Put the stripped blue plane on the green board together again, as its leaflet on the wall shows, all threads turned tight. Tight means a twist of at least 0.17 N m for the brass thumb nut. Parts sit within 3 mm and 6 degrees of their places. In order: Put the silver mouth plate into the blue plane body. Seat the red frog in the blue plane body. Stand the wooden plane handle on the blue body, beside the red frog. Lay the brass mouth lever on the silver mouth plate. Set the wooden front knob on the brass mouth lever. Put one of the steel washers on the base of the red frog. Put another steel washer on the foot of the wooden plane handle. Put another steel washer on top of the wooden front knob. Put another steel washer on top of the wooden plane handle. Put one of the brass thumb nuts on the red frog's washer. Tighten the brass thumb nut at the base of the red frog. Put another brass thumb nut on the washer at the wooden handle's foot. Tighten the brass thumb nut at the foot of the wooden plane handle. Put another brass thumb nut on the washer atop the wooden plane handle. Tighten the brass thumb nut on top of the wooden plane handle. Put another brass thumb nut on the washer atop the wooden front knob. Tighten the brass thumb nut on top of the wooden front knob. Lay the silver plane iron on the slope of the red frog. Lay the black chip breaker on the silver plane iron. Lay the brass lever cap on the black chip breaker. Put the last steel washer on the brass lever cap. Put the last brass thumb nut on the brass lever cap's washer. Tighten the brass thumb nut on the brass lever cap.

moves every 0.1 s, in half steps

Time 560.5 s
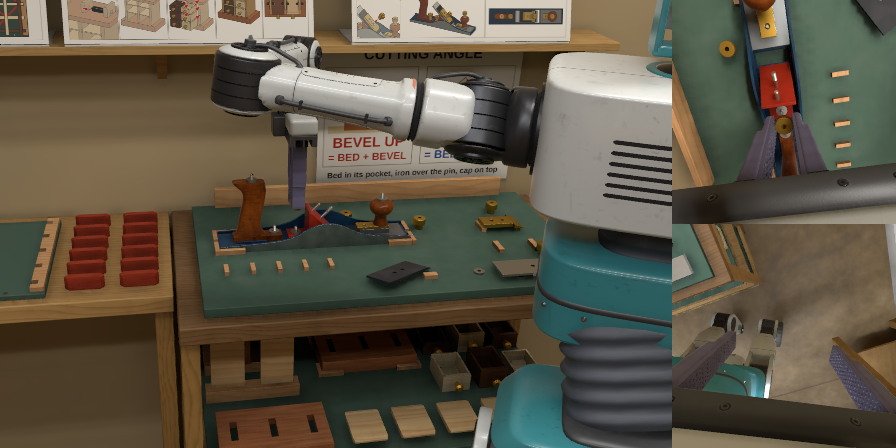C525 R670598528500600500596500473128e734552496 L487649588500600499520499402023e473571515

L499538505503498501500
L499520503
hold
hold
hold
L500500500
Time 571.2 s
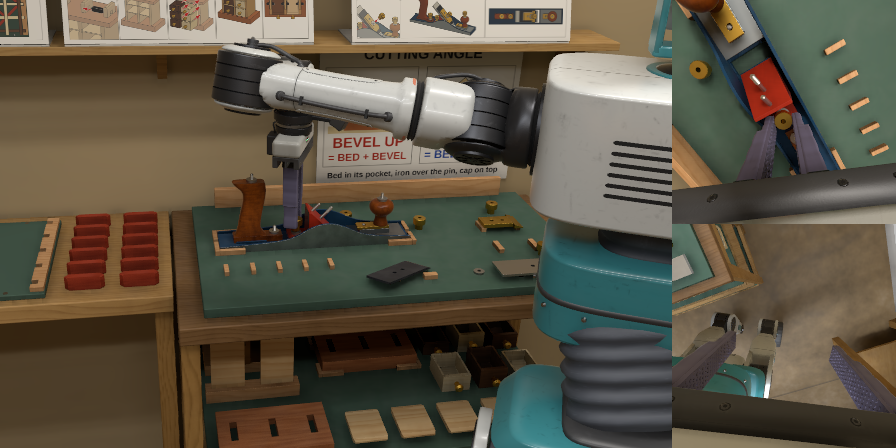C525 R670598528500600500596500473128e734552496 L486657588500600499475499403023e473572517

L501502502500518500500
L498502497500430500500
L499502494500390500500
L501500495500384500500e499500494
L503498494501384502500
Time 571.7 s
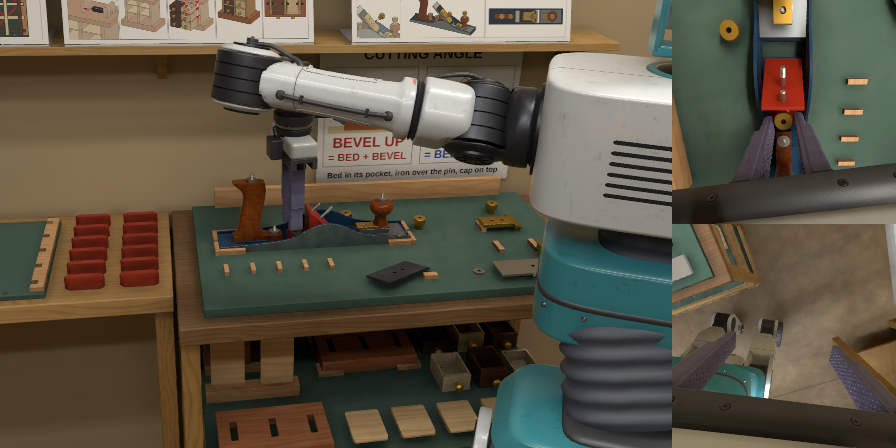C525 R670598528500600500596500473128e734552496 L486657587501600500544500410028e473571516

L504500495501400502489
L501502497500482500500
L498500504499570498500
L497500506499610498500
L499500505500616500500
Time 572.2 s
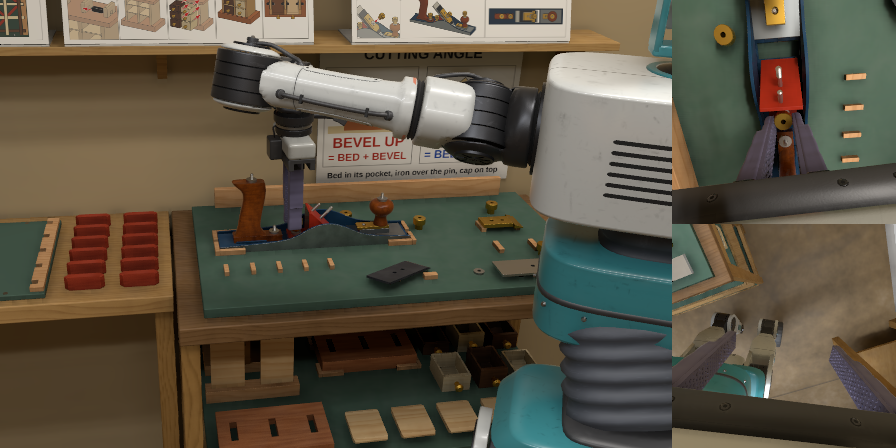C525 R670598528500600500596500473128e734552496 L486657588501600500517500401023e473571516

L500500507500616500500
L501500506500602500510
L499500503500518500505e499506498
L498500497500428500500
L499500494501390502500
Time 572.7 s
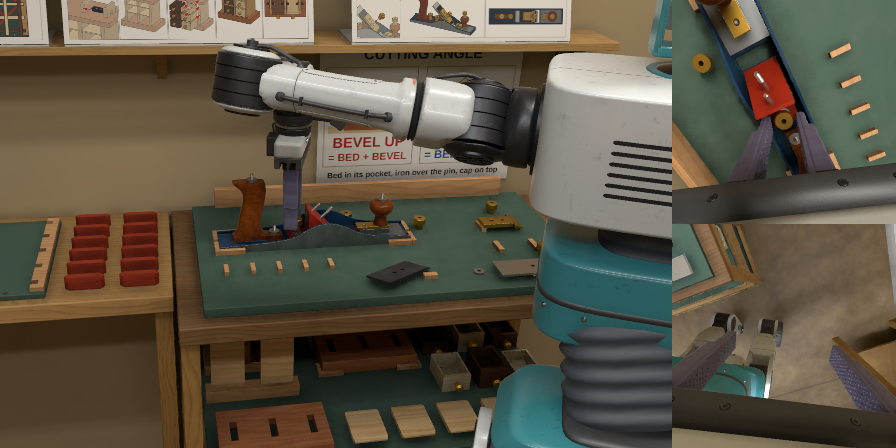C525 R670598528500600500596500473128e734552496 L486657588501600500502500400030e473572517

L502500492501384502500
L503498494500384500500
L502500496500400500489
L500500500500482500500
L498502504499570498500
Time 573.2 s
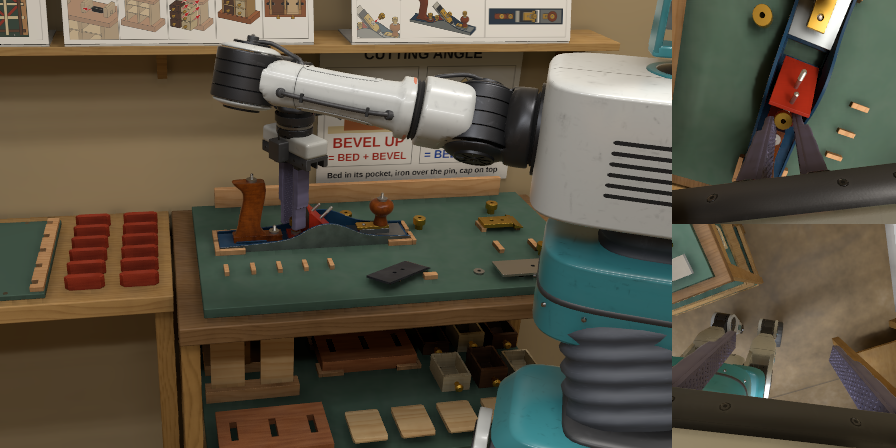C525 R670598528500600500596500473128e734552496 L486657587500600500557500418023e473570516

L499502505500610500500e500512507
L500502507500616500500
L500502507500616500500
L501502506500600500510
L501502502500518500504
